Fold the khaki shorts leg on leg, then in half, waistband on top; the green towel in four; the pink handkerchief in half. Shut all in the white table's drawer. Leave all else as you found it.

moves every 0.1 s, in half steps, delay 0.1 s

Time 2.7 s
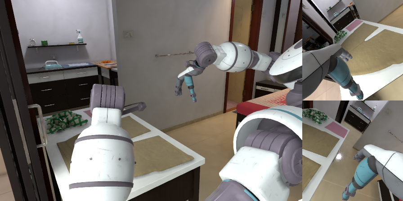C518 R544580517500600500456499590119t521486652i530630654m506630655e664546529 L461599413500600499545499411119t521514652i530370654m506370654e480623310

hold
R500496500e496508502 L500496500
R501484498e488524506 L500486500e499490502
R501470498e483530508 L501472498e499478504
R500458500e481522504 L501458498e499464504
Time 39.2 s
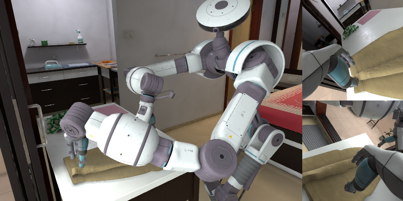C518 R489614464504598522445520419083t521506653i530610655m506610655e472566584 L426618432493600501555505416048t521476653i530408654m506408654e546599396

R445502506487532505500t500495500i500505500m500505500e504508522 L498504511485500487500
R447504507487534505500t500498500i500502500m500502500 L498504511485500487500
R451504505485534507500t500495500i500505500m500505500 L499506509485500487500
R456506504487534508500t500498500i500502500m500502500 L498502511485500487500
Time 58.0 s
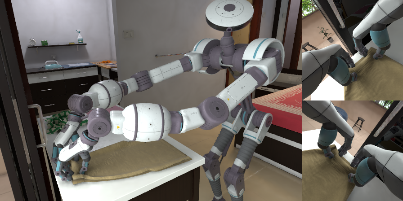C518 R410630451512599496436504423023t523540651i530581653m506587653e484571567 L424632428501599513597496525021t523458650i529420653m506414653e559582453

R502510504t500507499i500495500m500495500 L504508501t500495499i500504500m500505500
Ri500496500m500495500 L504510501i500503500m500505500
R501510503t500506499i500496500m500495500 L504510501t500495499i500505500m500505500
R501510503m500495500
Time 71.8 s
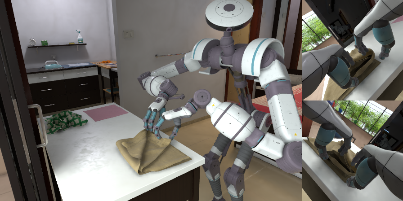C518 R500620509481595475442468425049t521523653i530593654m506593655e490588653 L514622486470595494592531523049t521477653i530407654m506407654e643627438

R491462513505500486500 L489456498509500487500
R489462516506500485500e487456513 L484458499511500484500
R486468517506498485500 L476470496510502485500
R483478518507498490500 L470486494506502487500
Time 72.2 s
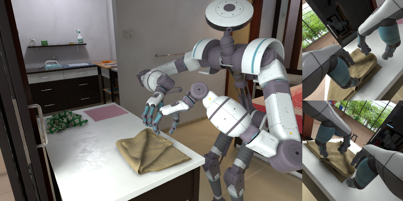C518 R499614512489597478439476425048t521523653i530592654m506592655e488581655 L513615486478598500595522524049t521477653i530407654m506407654e633624436

R480484518506496495500 L460496492502502489500
R479488517506496499500 L447496488500500490500
R473490518506496499500 L435498485498500492500
R470490516506496499500 L426498483498502492500
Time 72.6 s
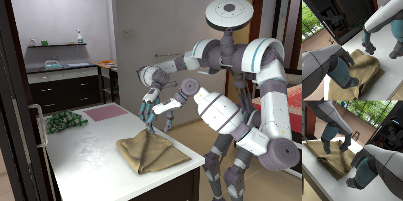C518 R496610516494598482440482422048t521523653i530592654m506592655e487575658 L505613484486599503596513524049t521477653i530407654m506407654e622622436

R464490514506496499500 L422500480498502492500
R460492512504496501500 L418498478497502493500e432472507
R458492512504496501500 L418498478497500493500e434470508
R453494512504496501500 L420498479497500493500e434470511
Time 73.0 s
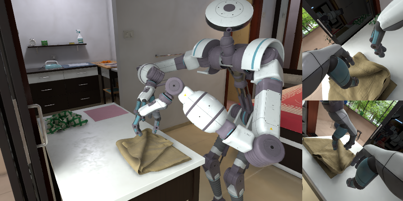C518 R489608518495599485442485420048t521523653i530592654m506592655e488571661 L490613480493600502597507523049t521477653i530407654m506407654e608617438

R449494511506496499500 L426500483498500492500
R446496511506496499500 L435502485499502494500
R442496511506496499500 L447506488498502496500
R443498509506496502500 L461512490
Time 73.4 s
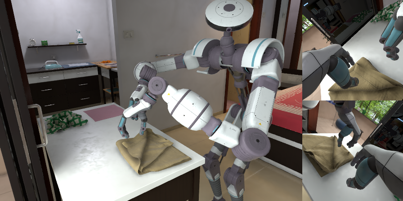C518 R479607521496599489444488418048t521523653i530592654m506592655e488568663 L475613476499600501598501522049t521477653i530407654m506407654e595611440

R447498507504496501500 L472520495500500500500
R455498505e497486501 L481526496
R468500505503498499500 L488522496
R481500504 L494514498
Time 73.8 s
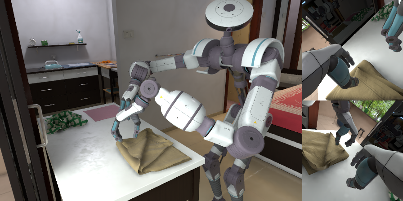C518 R468607522496600492447491416048t521523653i530592654m506592655e487566664 L469617474500600501598500521049t521477653i530407654m506407654e591611442

R493500500 L497506501
L500504500
hold
hold
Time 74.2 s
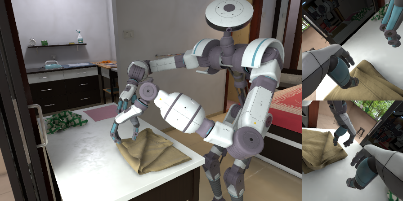C518 R465607523496600493447492416048t521523653i530592654m506592655e487565663 L468619474500600501598500521049t521477653i530407654m506407654e592612443

L500506500
L500512500499500502500
L502520501498500503500
L502522501
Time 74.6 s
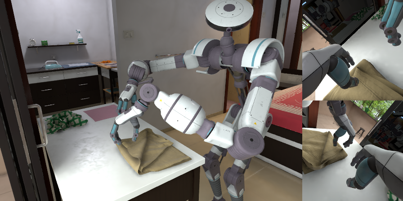C518 R465607523496600493447492416048t521523653i530592654m506592655e487565663 L468620474499600500598501521049t521477653i530407654m506407654e592612443

L502526501499500504500
L500526500499500504500
L502524501499500504500
L500516500498498503500
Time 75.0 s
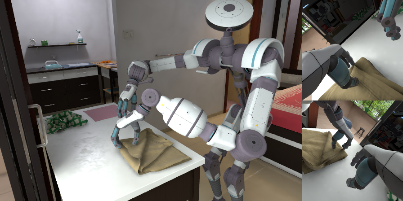C518 R465607523496600493447492416048t521523653i530592654m506592655e487565663 L468625474496600499598504521049t521477653i530407654m506407654e595615443

hold
hold
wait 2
L502502501t501497500i500503500m500503500
Lt501493500m500502500
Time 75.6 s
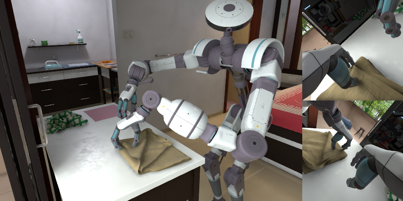C518 R465607523496600493447492416048t521523653i530592654m506592655e487565663 L468627474495600498597505522049t521477653i530407654m506407654e596616444

Lt501486498i500507499m500504499
L502500501t501481496i500511498m500505498
Lt501484496i500511498m500506498
L503500499t501489498m500505500
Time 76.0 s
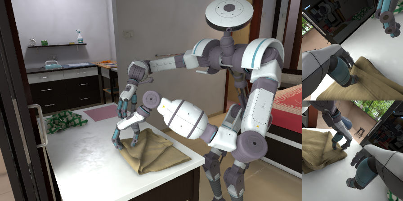C518 R465607523496600493447492416048t521523653i530592654m506592655e487565663 L468627474495600498597505522032t522464652i530414654m506411653e597617444

L503500499i500505499m500504500
L504500501502502501500t500496499i500504499m500504500
Lt500496500i500505500m500505500
hold
